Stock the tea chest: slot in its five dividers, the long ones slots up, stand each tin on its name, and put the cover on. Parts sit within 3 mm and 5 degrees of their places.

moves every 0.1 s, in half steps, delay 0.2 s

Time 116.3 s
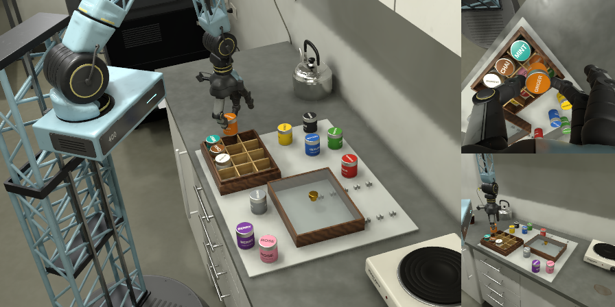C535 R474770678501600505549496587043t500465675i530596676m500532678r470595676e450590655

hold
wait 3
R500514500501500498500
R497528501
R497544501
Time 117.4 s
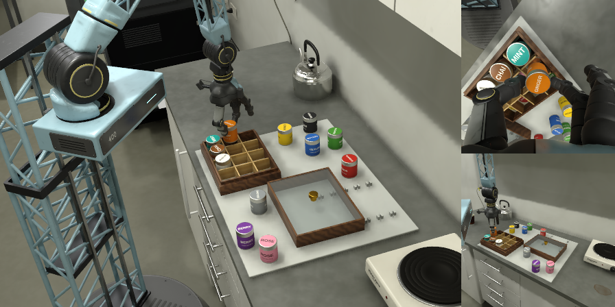C535 R473777679501600505549495587043t500465675i530596676m500532678r470595676e456597659

R498522499
hold
R500502500
hold
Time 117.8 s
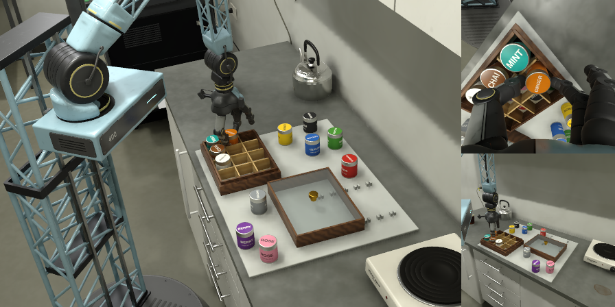C535 R473787679501600505549495587043t500465675i530596676m500532678r470595676e461603662

hold
R500502500t500508498m500489497
Rt500501500m500499500
Rt500499500m500501500
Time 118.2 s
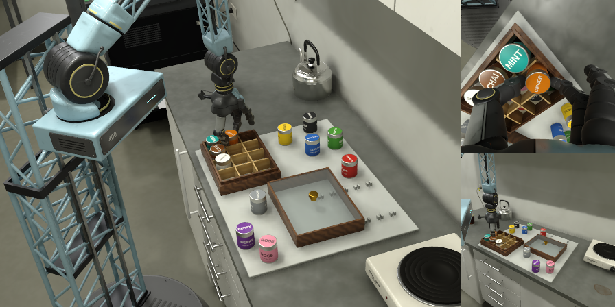C535 R473787679501600505549495587043t500465675i530596676m500532678r470595676e461604662

hold
Rt500499500m500500499
R499498497t500499500
R499490497t500495500i500502499m500504500r500502499
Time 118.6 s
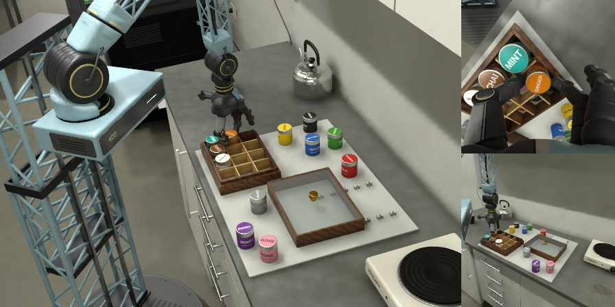C535 R473787679501600505549495587047t500464676i530596676m500534678r470595676e461604662

R502478501t500490500i500514492m500509500r500515492
R510464502t500490500i500520488m500510500r500522487
R521458502498498499500t500494500i500520488m500507500r500522486
R549466508498492499500i500516489m500503500r500514490
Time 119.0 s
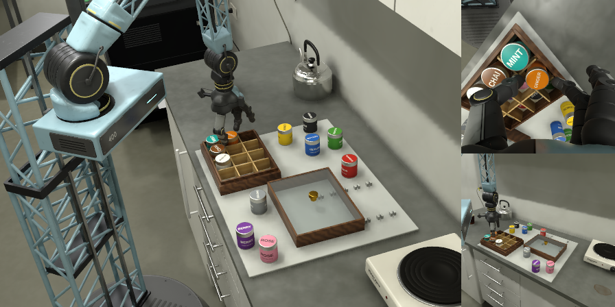C535 R473784679501600505549495587058t500458676i530603672m500540678r470603672e460602661

R574480515498488499500i500510492r500509493e505498489
R592492518500486500500e519512491
R596498520500484500500i500503497r500503497e528520490
R596498520498484499500r500503497e533526488
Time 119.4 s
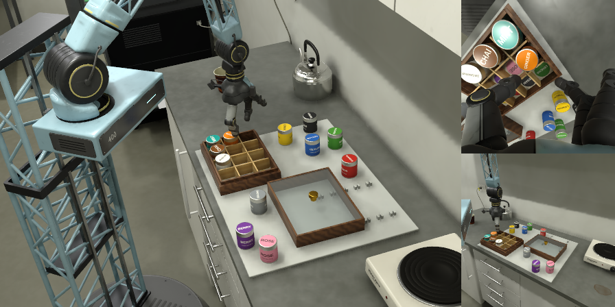C535 R483778680502600504544495590066t500454676i530621660m500544678r470621660e457598658

R597500518498486499500e535528489
R591502517501486498500r500504496e534528493
R579504514501488498500e531528494
R562506512501490498500r500505496
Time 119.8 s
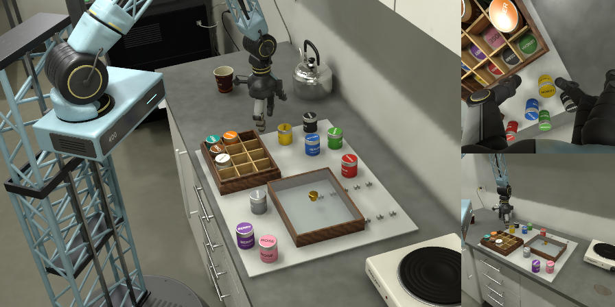C535 R506778685501600503532497595067t500454676i530624657m500544678r470621660e464603656

R547510507501492498500r500503497
R528510506r500503497
R512508503500498500500r500501499
hold
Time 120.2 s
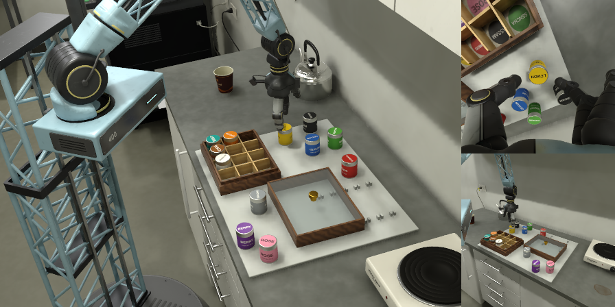C535 R519779687501600503525496597067t500454676i530624657m500544678r470624658e470609654

R501500498
R501500498501500498500
R500500500
hold
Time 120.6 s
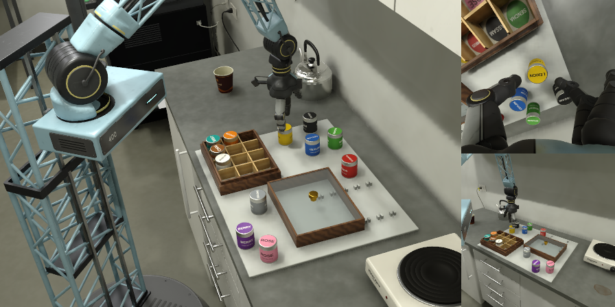C535 R520780687501600503525497597067t500454676i530624657m500544678r470625657e472610654

hold
hold
R500516500t500503500m500497500
R499532502499500502500t500505500m500495500
R499540502
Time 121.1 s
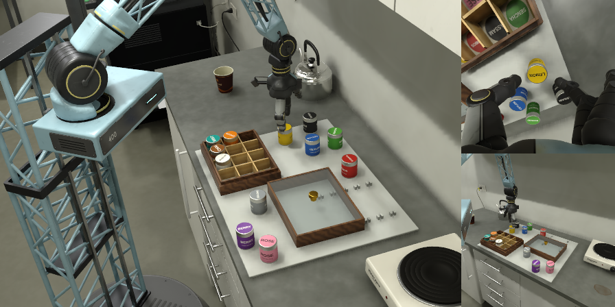C535 R520780687501600504525496597067t500454676i530624657m500544678r470625657e472610655

R500534500t500505500m500495500
R498524499t500505500m500496500
R498514499t500505500m500496500
R500506500t500505500m500496500
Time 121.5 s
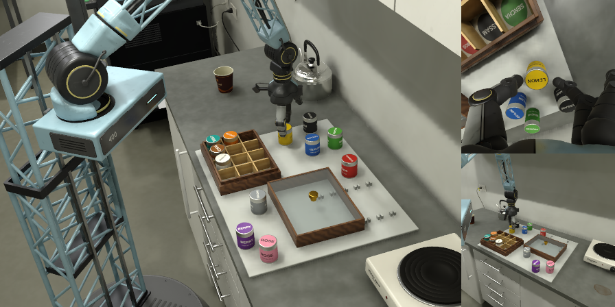C535 R520787688500600503525497597059t500458676i530624657m500540678r470625657e475616656

R500502500t500505500m500496500
Rt500499500m500496500
Rt500498500m500496500
Rt500503499i500500501m500496499r500499501
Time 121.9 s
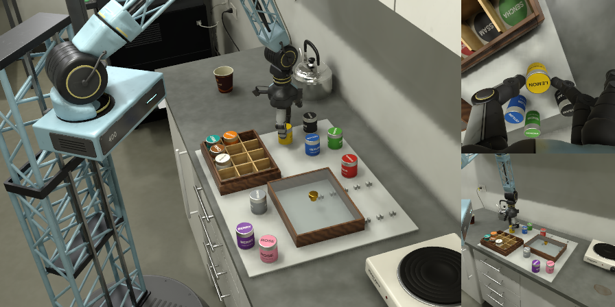C535 R520790688500600503525497597049t500463676i530624657m500535678r470625657e476617657

Rt500511498i500495504m500489497r500494505
R499490497t500517496i500493506m500482495r500493506
R499476497t500516496i500492506m500480494r500493506
R500458500t500516496i500492506m500479494r500492506
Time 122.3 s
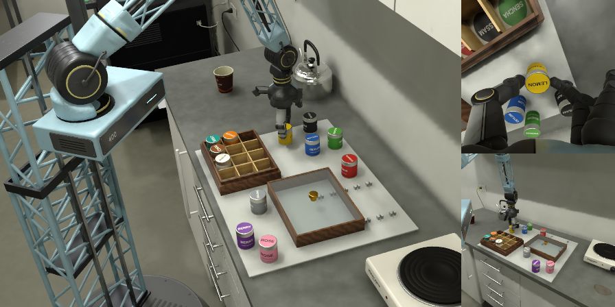C535 R520790688501600503525497597045t500464676i530623658m500532677r470624658e476617657

R499442497i500492506r500492506
R495430487500502500500i500492505r500492506
R488426471500504500500i500492505r500492505
R476442444500508500500i500492505r500492505
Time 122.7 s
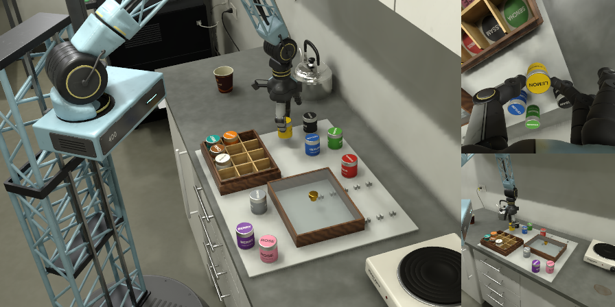C535 R520782687501600503525497597043t500466675i530614666m500532677r470614666e472611655

R467466420499512502500i500492505m500478494r500494504
R463486408499514502500i500492505r500493504
R462494405500516500500i500491504r500495502
R460498405500516500500r500498501
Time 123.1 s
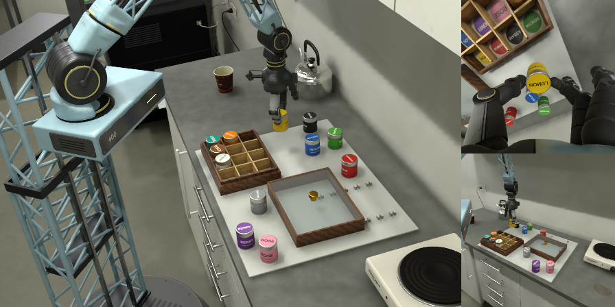C535 R515770676501600503530496595043t500466675i530604672m500533677r470605672e466599646

R460500405499514502500i500496502r500497501
R466500411497514501500r500496502
R468500423497512501500
R474500439499510502500
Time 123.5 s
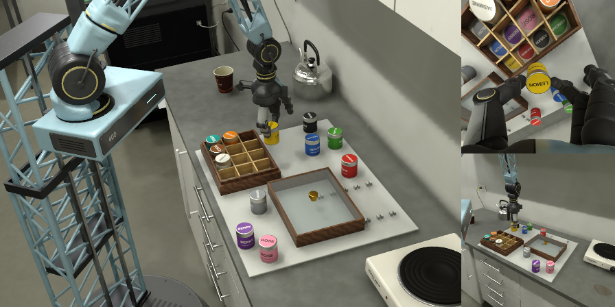C535 R506769656502600504541496591043t500466675i530595676m500533678r470601674e465593635

R481500453500508500500
R487500468
R492500483
hold
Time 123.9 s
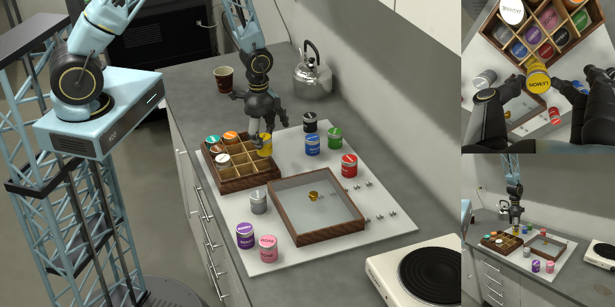C535 R501769642502600503548496588043t500466675i530595676m500533678r470597676e465591627

R499500497499502502500
hold
hold
hold
